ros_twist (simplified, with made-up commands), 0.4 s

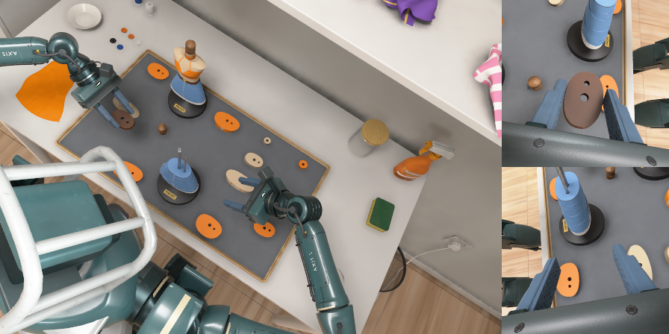R 362 -178 194, 0 71 -70, 100 -2 -1, 63. L 373 183 176, -6 -70 -71, -100 8 0, 45. Base. Camera 60 -212 1074, 40 4 -92, 51 -84 18

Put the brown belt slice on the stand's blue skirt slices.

right_twist: {linear: {x: 0.000, y: 0.000, z: 0.000}, angular: {x: 0.00, y: 0.00, z: 0.00}}
right_gripper: {position: 0.063}
left_twist: {linear: {x: -0.017, y: -0.147, z: 0.171}, angular: {x: -0.01, y: 0.00, z: 0.05}}
left_gripper: {position: 0.041}
cmd_vel: {linear: {x: 0.000, y: 0.000}, angular: {z: 0.000}}
